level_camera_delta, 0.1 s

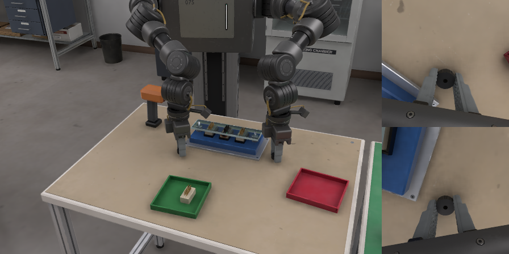R -65 728 1084, 0 100 0, 20 0 -98, 26. L 228 729 1034, 0 100 0, 11 0 -99, 26. Camera 744, -2 51 86, 100 5 0

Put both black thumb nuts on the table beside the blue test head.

R500501500500501500515 L500501500500500500515
